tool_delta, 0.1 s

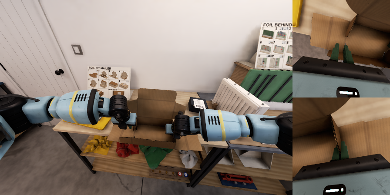R 164 533 373, 2 91 42, 100 2 -9, 2. L -101 446 355, 4 96 29, 99 -1 -10, 15. Base. Head 5 35. Camera 1402, 0 57 82, 100 0 0

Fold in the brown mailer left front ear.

R495502510500500500498 L454477485501488500485 B500500500
